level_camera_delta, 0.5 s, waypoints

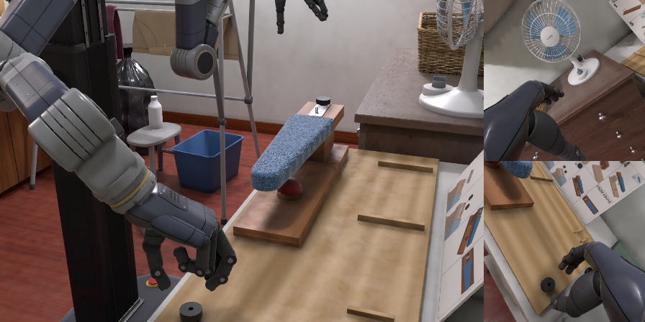R -70 404 583, -1 100 0, 99 0 13, 42, tips 14 18 124, 24 75 125, 6 75 125, -10 41 65, -22 39 59. L 152 234 1475, 32 94 -12, -88 34 34, 96, tips 15 12 123, 21 -106 124, 4 -106 125, -13 -107 122, -28 -104 102. Base. Camera 477, 0 39 92, 100 1 0

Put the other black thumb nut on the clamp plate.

R502547503500499500501t500500500i501500500m500501500r500500500l500500499 L500500500500500500500 B500500500
